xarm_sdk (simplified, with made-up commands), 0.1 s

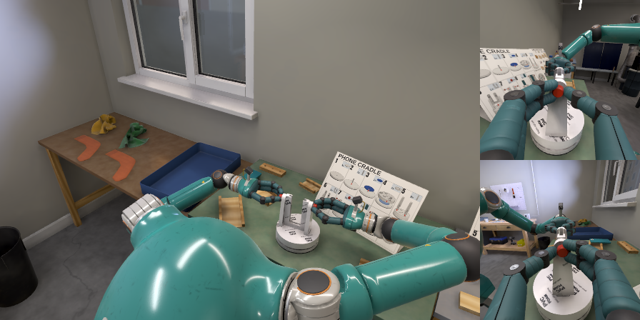R 513 -61 162, -15 99 0, 99 15 1, 9, tips 0 -13 145, 12 12 145, -12 13 145. L 495 72 162, 14 -99 0, -99 -14 1, 9, tips 0 14 144, 12 -11 145, -12 -13 144. Base. Camera -294 -351 855, 69 51 -52, 59 -81 -2
right.set_servo_cartesian([512.7, -61.5, 162.5, 94.0, -89.6, -175.5])
right.set_gripper_position(59)
right.move_thumb(0.0, -12.9, 144.8)
right.move_index(11.5, 12.5, 145.3)
right.move_middle(-11.5, 13.5, 145.3)
left.set_servo_cartesian([494.6, 71.8, 162.5, 94.4, -89.6, 3.9])
left.set_gripper_position(58)
left.move_thumb(0.0, 13.5, 144.4)
left.move_index(11.5, -11.1, 144.5)
left.move_middle(-11.5, -13.2, 144.4)
base.move(0.0, 0.0, 0.0)

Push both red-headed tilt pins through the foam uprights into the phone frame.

right.set_servo_cartesian([512.1, -61.4, 162.5, 72.3, -89.7, -153.5])
right.set_gripper_position(113)
right.move_thumb(0.0, -17.9, 144.3)
right.move_index(11.5, 17.9, 145.8)
right.move_middle(-11.5, 19.0, 145.8)
left.set_servo_cartesian([494.0, 71.8, 162.5, 89.8, -89.7, 8.3])
left.set_gripper_position(101)
left.move_thumb(0.0, 16.3, 143.5)
left.move_index(11.5, -15.7, 145.1)
left.move_middle(-11.5, -16.3, 144.7)
